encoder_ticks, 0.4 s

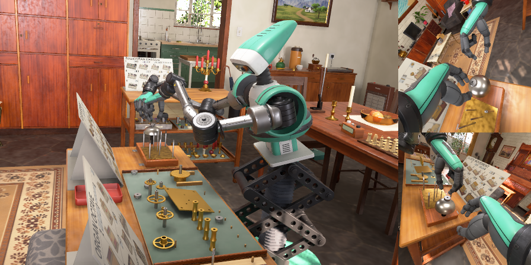R joints 59 42 -10 77 96 -94 -36, 584 -268 135, -14 42 -90, 55 79 28, 33, tips 15 23 124, 24 71 125, 6 71 125, -10 40 66, -22 40 60. L joints 89 5 -62 90 46 -85 36, 555 -141 156, 2 -1 -100, -82 58 -2, 23, tips 16 -28 124, 24 -66 125, 6 -66 125, -10 -43 56, -22 -42 51. Torso joints 132. Base. Camera 594 1579 595, -14 -95 -27, -99 12 8
2721,2521,1929,2922,3142,984,1633,33,15,23,124,24,71,125,6,71,125,-10,40,66,-22,40,60,3058,2104,1341,3068,2574,1085,2462,23,16,-28,124,24,-66,125,6,-66,125,-10,-43,56,-22,-42,51,132,0,0,2048

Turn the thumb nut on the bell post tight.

2828,2476,1844,2896,3121,882,1545,33,15,23,124,24,71,125,6,71,125,-10,40,65,-22,40,60,3010,2295,1403,3263,2640,1048,2439,31,16,-24,124,24,-70,125,6,-70,125,-10,-41,64,-21,-39,58,132,0,0,2048
